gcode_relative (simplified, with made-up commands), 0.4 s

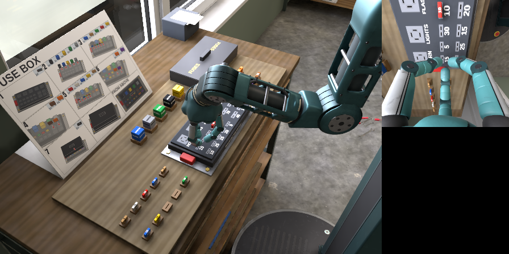R 388 43 82, 1 -1 -100, -76 65 -1, 12, tips 0 -15 152, 13 7 152, -12 7 151. Base. Camera 192 638 756, 25 -66 -71, -94 -35 -1

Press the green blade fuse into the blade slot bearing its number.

G91 G1 X6.6 Y87.8 Z-20.7 A0.0 B0.0 C0.2 S14.3
